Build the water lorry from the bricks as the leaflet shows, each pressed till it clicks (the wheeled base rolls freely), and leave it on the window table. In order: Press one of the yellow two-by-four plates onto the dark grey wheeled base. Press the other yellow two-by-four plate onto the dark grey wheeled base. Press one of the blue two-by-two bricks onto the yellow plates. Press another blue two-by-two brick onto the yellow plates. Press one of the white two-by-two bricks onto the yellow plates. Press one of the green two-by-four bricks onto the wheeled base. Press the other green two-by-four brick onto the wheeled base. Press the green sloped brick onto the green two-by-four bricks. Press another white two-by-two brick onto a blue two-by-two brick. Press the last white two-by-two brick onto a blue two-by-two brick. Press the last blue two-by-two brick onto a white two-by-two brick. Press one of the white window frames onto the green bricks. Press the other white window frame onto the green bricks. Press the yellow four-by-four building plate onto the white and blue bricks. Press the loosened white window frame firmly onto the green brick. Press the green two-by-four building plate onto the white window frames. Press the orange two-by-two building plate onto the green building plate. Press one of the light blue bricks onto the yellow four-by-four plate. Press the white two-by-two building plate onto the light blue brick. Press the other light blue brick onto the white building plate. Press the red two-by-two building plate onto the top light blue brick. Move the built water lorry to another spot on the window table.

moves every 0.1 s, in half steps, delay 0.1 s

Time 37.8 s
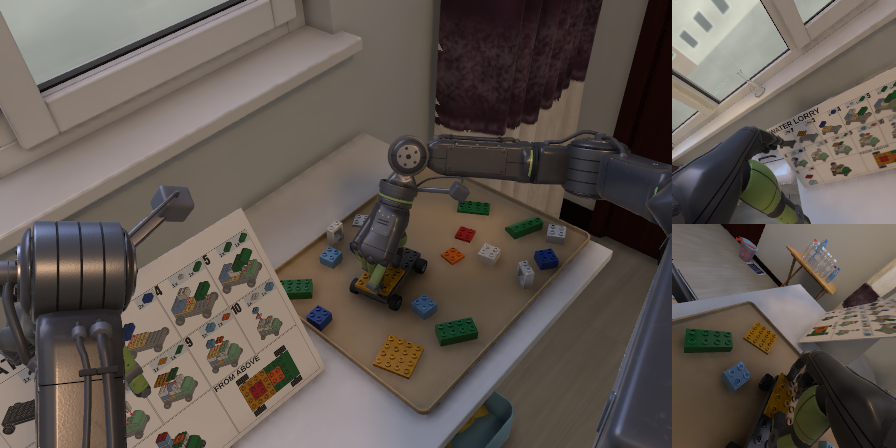C543 R506698427498600502446501416029t515517608i516577608m507545563r490543556l478542551e591653437 L431619335501600500584499446096t515512623i521394624m504394625r487393622l472396602e462610257

R498504498
R498504498
R502502498500498500500
Rt502515495i502486494
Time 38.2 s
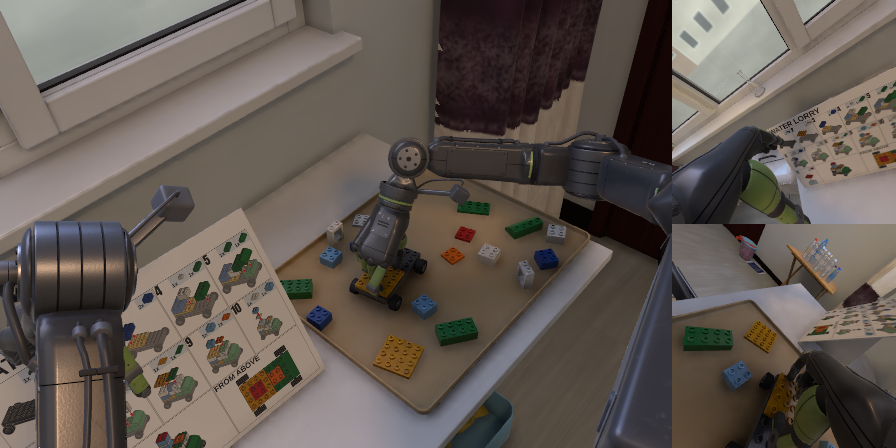C543 R506699427498600503446501416029t515517608i516577608m507545563r490543556l478542551e590654437 L431619335501600500584499446096t515512623i521394624m504394625r487393622l472396602e462610257

R502502500500500500500
R500504502500504500500
R502512500
R502522500502500500500
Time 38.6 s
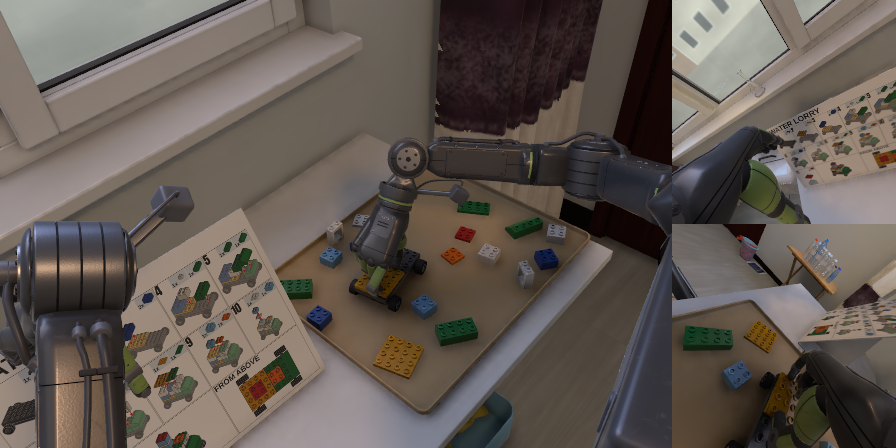C543 R506699427498600502446501416029t515517607i516578607m507545563r490543556l478542551e590654437 L431619335501600500584499446096t515512623i521394624m504394625r487393622l472396602e462610257

R502532500504498498500
R504542502504498496500
R506542503505500493500
R507542505505502491500
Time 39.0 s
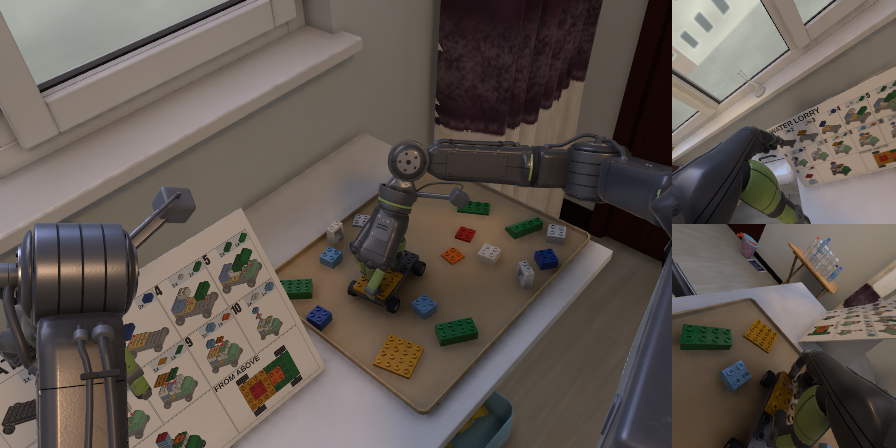C543 R505699426497600504446502416029t516518606i516580605m507545563r490543556l478542551e590654436 L431618334501600501584500446096t515512623i521394624m504394625r487393622l472396602e462610258

R507542505498500496500e504504498
R507538505490500501500e510508497
R509524507
R507508505500500496500
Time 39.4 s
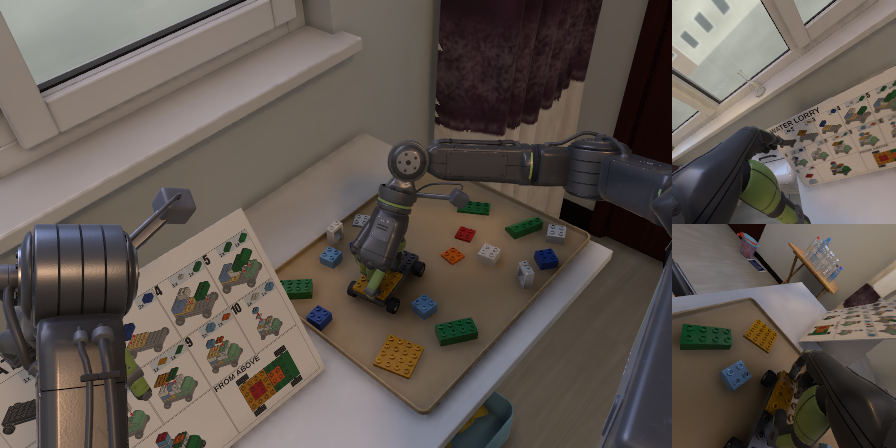C543 R505699426496600503446500416028t515519606i516581605m507545563r490543556l478542551e590654437 L431618334501600501584500446096t515512623i521394624m504394625r487393622l472396602e462610258

R504506502
R504506500
hold
hold
